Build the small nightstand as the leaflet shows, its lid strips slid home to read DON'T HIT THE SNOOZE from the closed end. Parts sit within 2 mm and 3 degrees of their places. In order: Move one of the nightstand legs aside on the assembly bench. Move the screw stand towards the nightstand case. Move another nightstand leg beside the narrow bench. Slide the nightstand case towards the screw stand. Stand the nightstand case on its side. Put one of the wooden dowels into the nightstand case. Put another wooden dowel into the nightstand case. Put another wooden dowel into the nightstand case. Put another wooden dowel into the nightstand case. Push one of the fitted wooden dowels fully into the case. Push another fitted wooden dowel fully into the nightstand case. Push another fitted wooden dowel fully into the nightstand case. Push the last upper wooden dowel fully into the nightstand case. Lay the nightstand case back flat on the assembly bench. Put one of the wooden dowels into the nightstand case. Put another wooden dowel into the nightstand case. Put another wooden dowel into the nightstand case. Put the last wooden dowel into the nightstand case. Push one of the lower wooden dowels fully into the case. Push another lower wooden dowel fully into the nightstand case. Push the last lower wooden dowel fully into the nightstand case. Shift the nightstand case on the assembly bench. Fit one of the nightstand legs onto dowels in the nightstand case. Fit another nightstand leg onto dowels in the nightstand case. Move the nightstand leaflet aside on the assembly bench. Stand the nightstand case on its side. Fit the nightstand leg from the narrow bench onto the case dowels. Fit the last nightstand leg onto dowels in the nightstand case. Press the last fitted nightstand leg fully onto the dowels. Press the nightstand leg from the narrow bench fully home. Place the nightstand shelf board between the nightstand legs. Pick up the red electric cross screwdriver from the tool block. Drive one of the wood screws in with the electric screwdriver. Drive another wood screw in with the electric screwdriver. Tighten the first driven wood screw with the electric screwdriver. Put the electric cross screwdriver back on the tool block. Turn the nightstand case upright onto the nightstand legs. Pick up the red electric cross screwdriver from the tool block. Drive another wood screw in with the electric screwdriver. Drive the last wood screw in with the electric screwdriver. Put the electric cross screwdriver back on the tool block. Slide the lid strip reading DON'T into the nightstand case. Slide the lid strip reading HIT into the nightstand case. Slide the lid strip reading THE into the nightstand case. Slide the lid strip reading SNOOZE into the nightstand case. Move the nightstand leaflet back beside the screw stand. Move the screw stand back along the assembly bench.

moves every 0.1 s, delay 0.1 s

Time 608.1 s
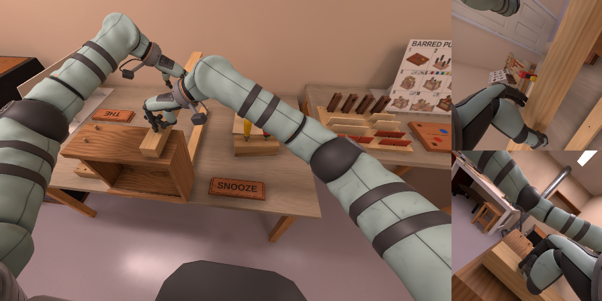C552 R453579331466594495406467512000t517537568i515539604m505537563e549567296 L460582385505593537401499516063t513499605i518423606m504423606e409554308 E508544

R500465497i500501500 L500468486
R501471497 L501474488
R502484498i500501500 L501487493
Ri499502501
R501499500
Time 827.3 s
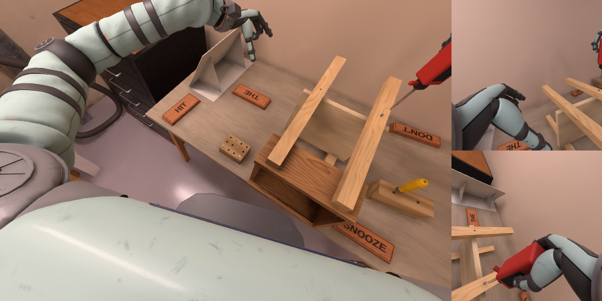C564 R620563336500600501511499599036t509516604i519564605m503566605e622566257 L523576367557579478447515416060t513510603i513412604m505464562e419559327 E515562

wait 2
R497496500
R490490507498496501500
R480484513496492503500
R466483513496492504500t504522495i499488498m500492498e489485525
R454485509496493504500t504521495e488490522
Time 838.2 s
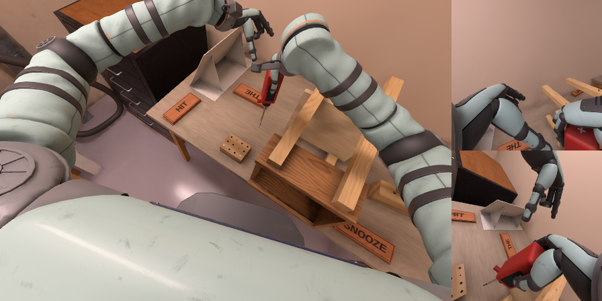C564 R532590349497600501511499599036t509516604i518564605m503566605e588576286 L523576367557579478447515417060t513510603i513412604m505464562e420559327 E515562

R534458509
R536459509
R536460509
R537461510
R538462510
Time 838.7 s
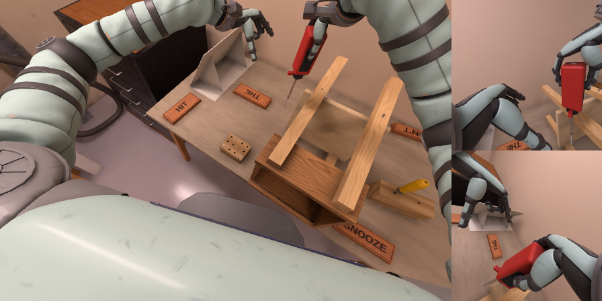C564 R552569355497600501511499599036t509516604i518564605m503566605e597562286 L523576367557579478447515417060t513510603i513412604m505464562e420559327 E515562

R539463510
R539464511
R540466511
R539471511
R528490507e499497501
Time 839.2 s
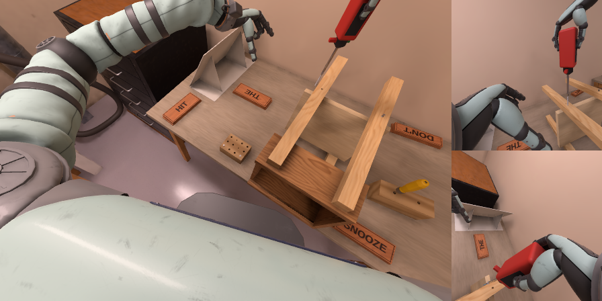C564 R573550362497600501511499599036t509516604i518564605m503566605e601549286 L523576367557579478447515417060t513510603i513412604m505464562e420559327 E515562

R515509503
R506517501
R501515499
R499508498500500500500
hold
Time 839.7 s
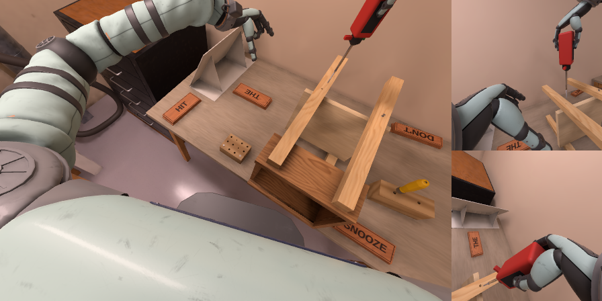C564 R582554365497600501511499599036t509516604i518564605m503566605e602553284 L523576367557579478447515417060t513510603i513412604m505464562e419559327 E515562

hold
hold
hold
hold
R498497498
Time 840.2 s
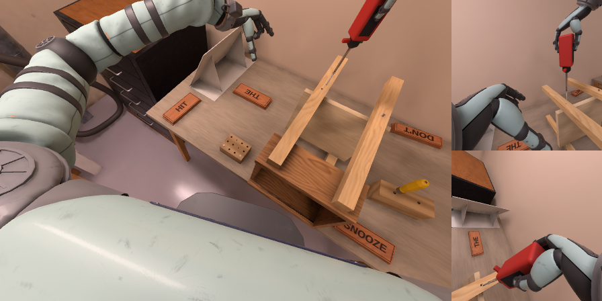C564 R582554365497600501511499599036t509516604i518564605m503566605e602553284 L523576367557579478447515417060t513510603i513412604m505464562e420559327 E515562

hold
hold
hold
R499497499
R499496500
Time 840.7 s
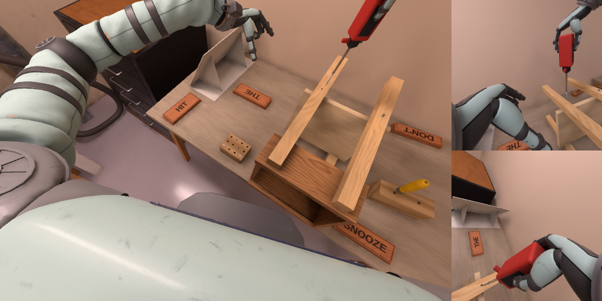C564 R581554365497600501511499599036t509516604i518564605m503566605e602553284 L523576367557579478447515417060t513510603i513412604m505464562e419559327 E515562

R498496500
hold
R499497499
hold
hold
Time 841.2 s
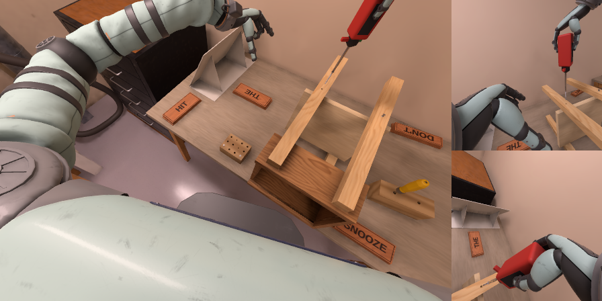C564 R581553365497600501511499599036t509516604i518564605m503566605e602552285 L523576367557579478447515417060t513510603i513412604m505464562e420559327 E515562

hold
hold
hold
hold
R499505498
R498511497
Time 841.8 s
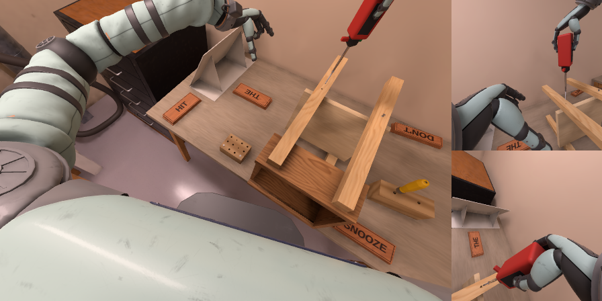C564 R581553365497600501511499599036t509516604i518564605m503566605e602552285 L523576367557579478447515417060t513510603i513412604m505464562e419559327 E515562

R499507497
hold
hold
R499497499
hold
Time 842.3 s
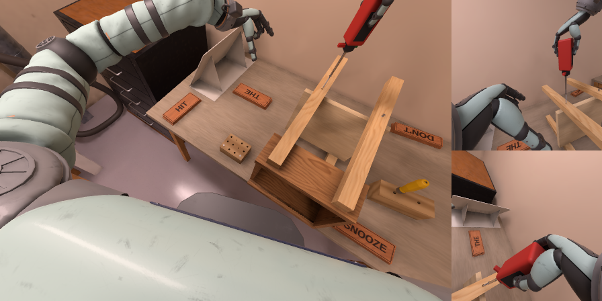C564 R581557365497600501511499599036t509516604i518564605m503566605e602555284 L523576367557579478447515417060t513510603i513412604m505464562e419559327 E515562

hold
hold
hold
hold
R499499498500500499500
R499501497
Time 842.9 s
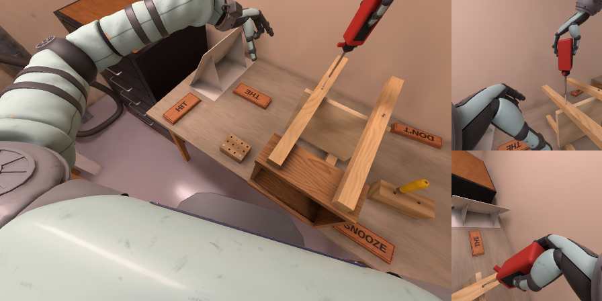C564 R581557365497600501511499599036t509516604i518564605m503566605e602555284 L523576367557579478447515417060t513510603i513412604m505464562e419559327 E515562

R500502498
R500502498
hold
hold
hold
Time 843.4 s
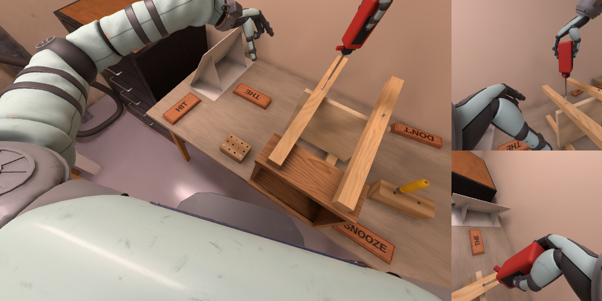C564 R581559365497600501511499599036t509516604i518564605m503566605e602556284 L523576367557579478447515417060t513510603i513412604m505464562e419559327 E515562

hold
hold
R500501499
R500505499
R499508498
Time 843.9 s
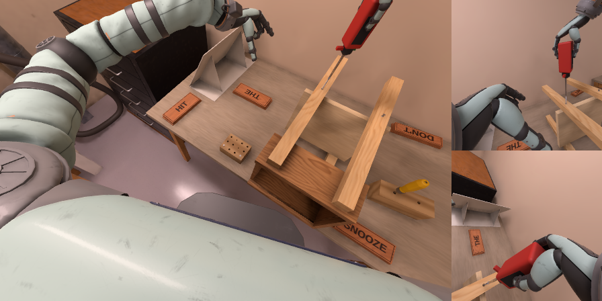C564 R581560365497600501511499599036t509516604i518564605m503566605e602556284 L523576367557579478447515417060t513510603i513412604m505464562e420559327 E515562

R499509498
R500510499500500501500
R500509499
R500504498
hold
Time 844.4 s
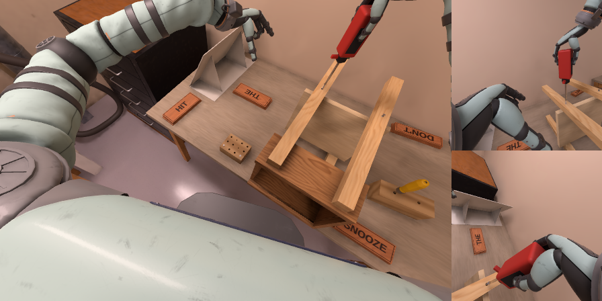C564 R581566365496600501511500599036t509516604i518564605m503566605e603561283 L523576367557579478447515417060t513510603i513412604m505464562e419559327 E515562

hold
hold
Rt504532490i500481495m499489497
Rt507542481i499473491m500484495
Rt507543481
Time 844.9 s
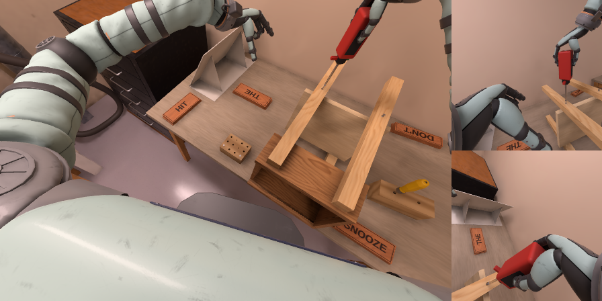C564 R581567365497600501511500599036t509516604i519564605m503566605e603561282 L523576367557579478447515417060t513510603i513412604m505464562e420559327 E515562

Rt507543480i497473491m500483495
Rt508543480
hold
R499498498
R499501499i499472490
